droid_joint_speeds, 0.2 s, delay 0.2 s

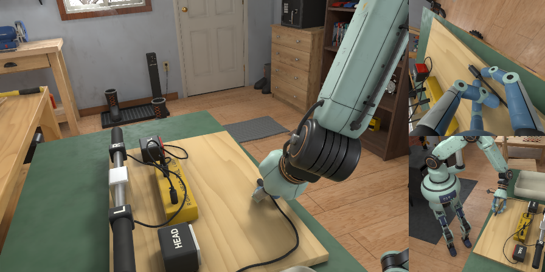R joints -41 46 100 -63 58 -33, 459 197 36, 40 -58 -71, -39 59 -70, 26, tips 0 28 102, 16 8 146, -15 8 146. Torso joints 288. Base. Camera 383 753 440, 32 -84 -45, -95 -31 -8

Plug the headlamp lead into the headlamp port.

[0.00, 0.00, 0.00, 0.00, 0.00, 0.00, 0.83, 0.000, 0.000, 0.000, -0.024, -0.009, -0.001, 0.024, -0.008, -0.002, 0.000, 0.000, 0.000, 0.00]
